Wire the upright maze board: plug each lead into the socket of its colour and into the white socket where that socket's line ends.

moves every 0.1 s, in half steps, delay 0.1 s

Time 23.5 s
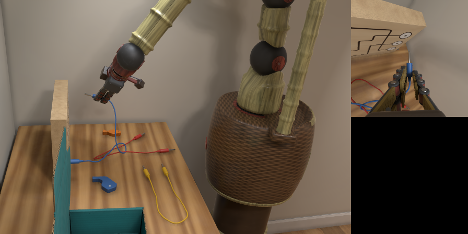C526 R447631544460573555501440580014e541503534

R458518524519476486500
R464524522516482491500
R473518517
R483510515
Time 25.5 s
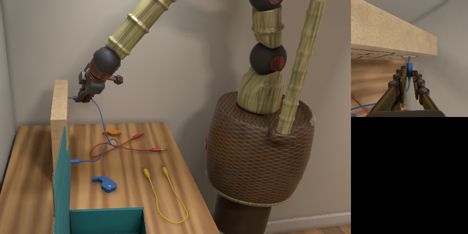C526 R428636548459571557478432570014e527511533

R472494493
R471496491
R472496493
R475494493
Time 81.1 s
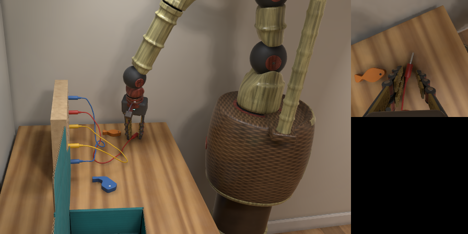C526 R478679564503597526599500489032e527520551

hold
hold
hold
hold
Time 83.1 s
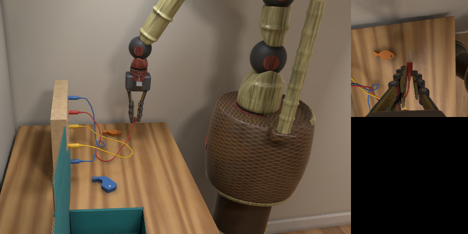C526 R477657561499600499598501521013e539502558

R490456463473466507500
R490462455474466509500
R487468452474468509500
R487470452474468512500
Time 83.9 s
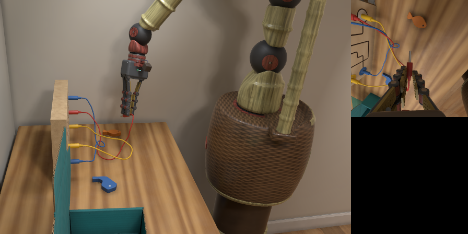C526 R472643544494593464577527558013e546500561

R486472451474470519500
R485472452475470521500
R485472452475472521500
R482472451475474523500
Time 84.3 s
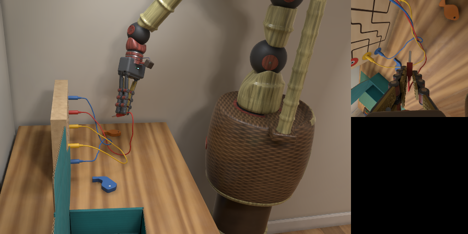C526 R469638534492585448559546566013e546502561

R482474451476474525500
R480476453482474526500
R479478454491474524500
R479478454499476523500
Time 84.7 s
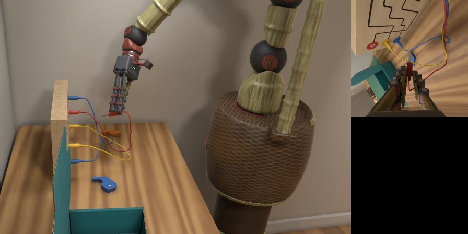C526 R465633524490575434538564567013e544505561

R479480454504476522500
R476484453504476522500
R474490455502476523500
R472498456502476523500
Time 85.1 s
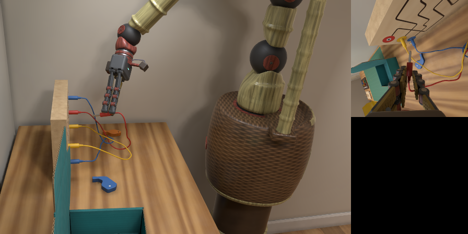C526 R460630514490574433515567572013e543506557

R474506457502476523500
R475512456500476520500
R475518459497476520500
R478522464493482515500
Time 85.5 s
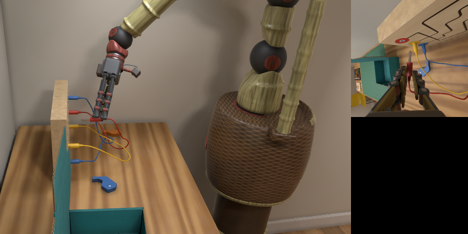C526 R454632505491573433492567574013e538510554

R483520473
R490512483
R495502494
hold
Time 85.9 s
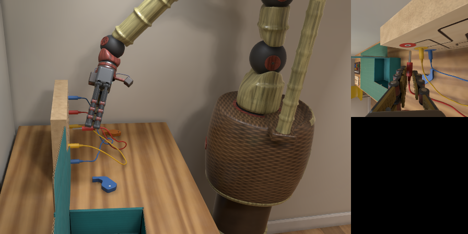C526 R450636498492571430482568571013e533515552

hold
R500496503500496503500
R498496501499494506500
R493496500499492508500
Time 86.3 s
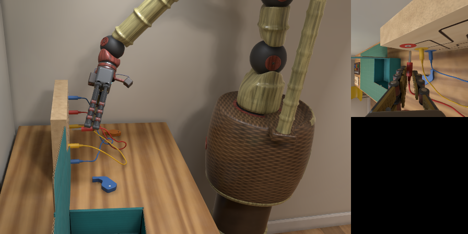C526 R449636498492571430481568571013e532516552

R492496499497492510500
R489496498
R487496499
R486496498
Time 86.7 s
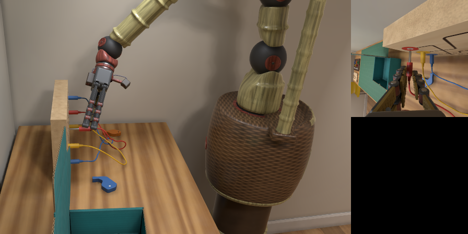C526 R447636498492569428474568569013e531517552

R486496498
R486496498
R489496498500500503510
R494496499500500503507
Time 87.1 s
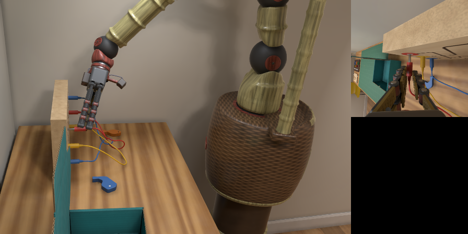C526 R444636497492569428474568569013e529519552

hold
R497496500
hold
R501496502500500500500
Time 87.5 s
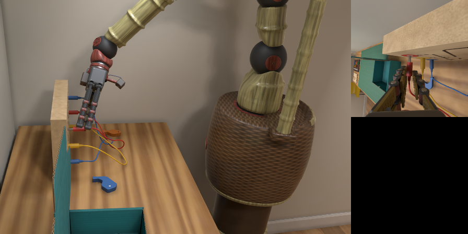C526 R443636496491569428473568569015e528519551

R507496502
R519498506500504497500
R532500506501506494500
R542500506501508492500
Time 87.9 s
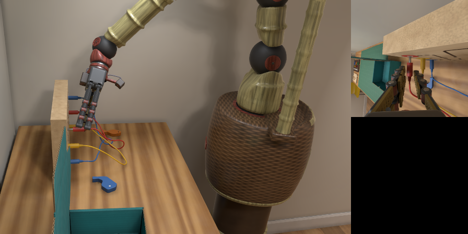C526 R444637496491569429474568569020e529518551

R538498504501508492500
R525500504
hold
hold
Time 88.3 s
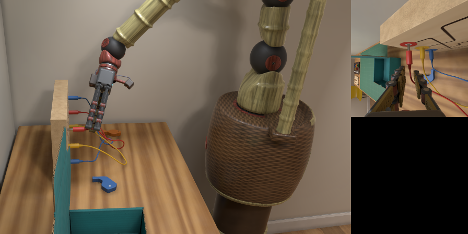C526 R451637497491571430481568571020e533516551

R501496502500500500490
hold
hold
hold
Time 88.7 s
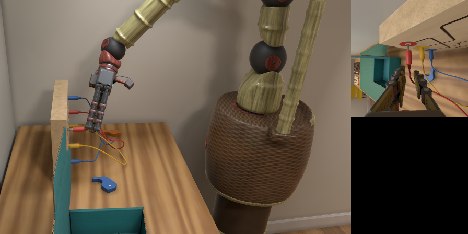C526 R451637497491571430481568571020e533516551

hold
hold
hold
R496496501
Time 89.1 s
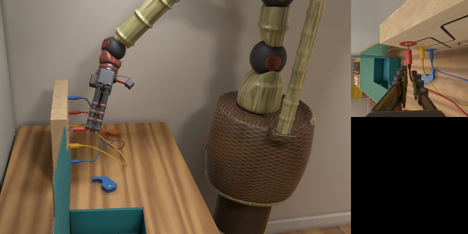C526 R451637497491571430481568571010e533516551

R487496499
R478496497
R474496495
R466494495500502503500
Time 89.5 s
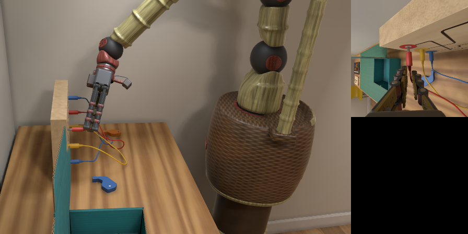C526 R448637497492571430481568571011e531517551

R462496496501504504500
R464498494
R470496497498506504500
R469496495499506506497
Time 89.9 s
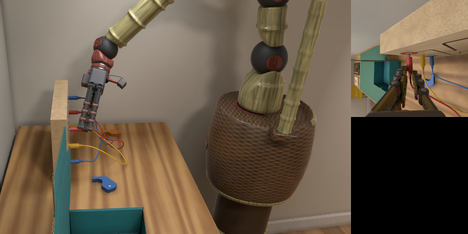C526 R444637496492571430481568571012e528518550

R484498499
R509498506501502502500
R530498510502500499516
R535498511502498499500
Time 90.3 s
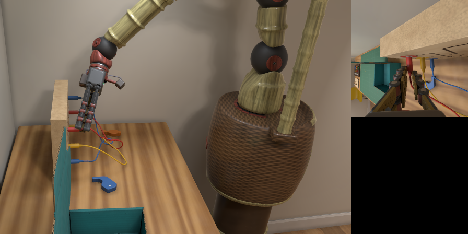C526 R443637495491570429481568571012e527519550

hold
hold
hold
hold
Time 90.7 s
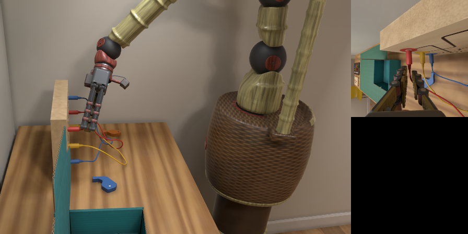C526 R447637497491571430481568571014e531517551

hold
hold
hold
hold
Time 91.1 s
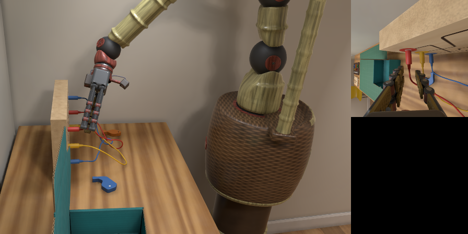C526 R447637496492571430481568571028e530517551

hold
hold
R493496500
R484494499500500500497
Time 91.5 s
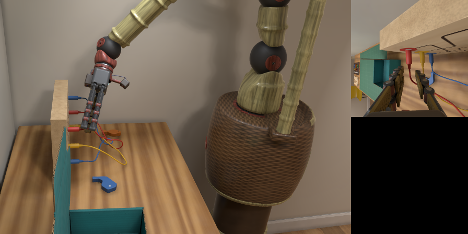C526 R447637496492571430481568571028e530517551

R476494498
R473492497500500500496
R474492499
R479492498
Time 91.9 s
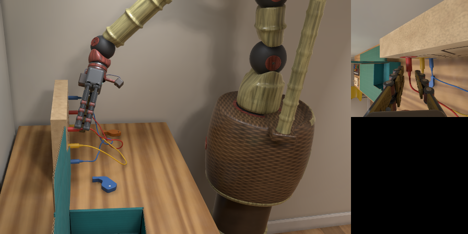C526 R442637496492571430481568571025e527518550

R490494500
hold
R502496503
R502498503500500500476
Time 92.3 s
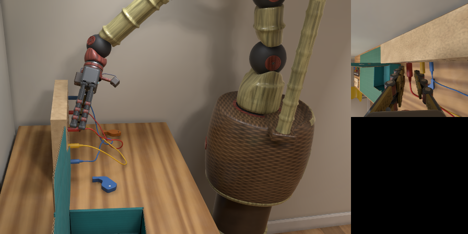C526 R439636495492571430481568571024e526519550

hold
hold
R503496500
hold
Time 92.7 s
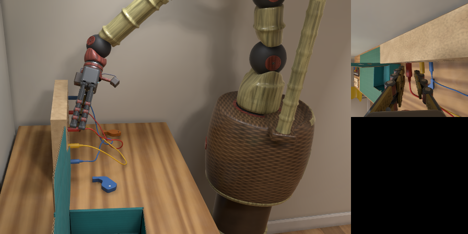C526 R439636495492571430481568571024e525519550

hold
hold
hold
hold
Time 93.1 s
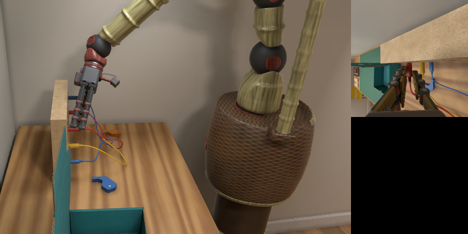C526 R439636495492571430481568571014e526519550

hold
R501496502
R496496501498502501500
R490496500500502503500
R483494497500502503500
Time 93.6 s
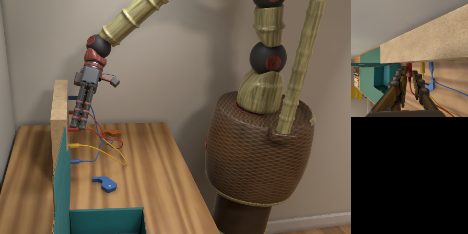C526 R439636495492571430481568571014e525519550

R478494497
R475494496498504504500
R473494497
hold
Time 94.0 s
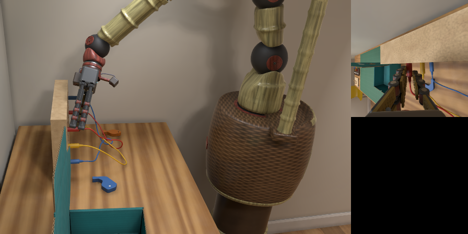C526 R439636495493571430481568571014e523521550

hold
hold
R490496500501504504500
R496496501
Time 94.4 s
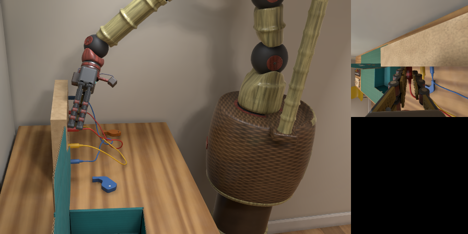C526 R437636495493570429481569570014e523521550

R504496502501502502500
R508496504
hold
R508496504
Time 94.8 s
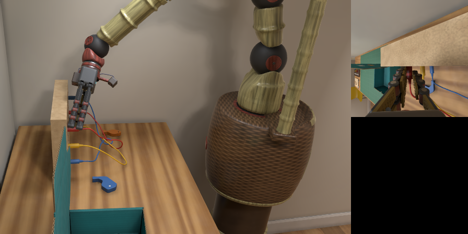C526 R437636495492571430481568571014e524520550

hold
hold
R508496504500500500514
hold
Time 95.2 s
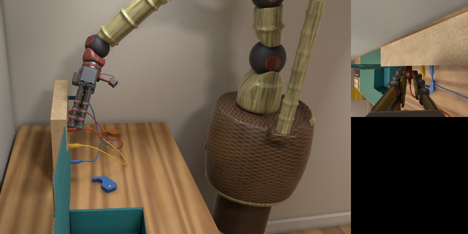C526 R438636495491571430481568571014e525520550

hold
hold
hold
hold
hold
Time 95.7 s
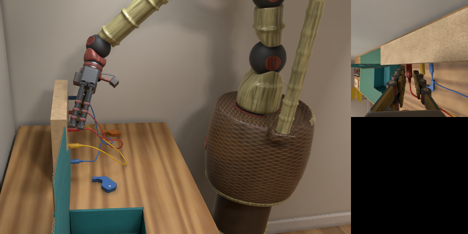C526 R438636495491571430481568571023e525519550

hold
R504490509
R512474526
R520456540
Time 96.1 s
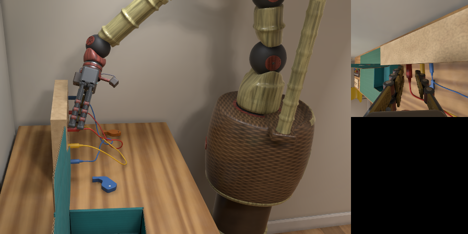C526 R438636495492571430482568571028e525519550

R527444547
R536442543
R542442536
R547442530502498499522
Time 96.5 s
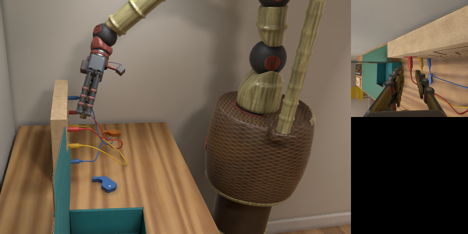C526 R443627504491571430481568571028e532513554

R551442525
R555444521
R557446517
R551450515
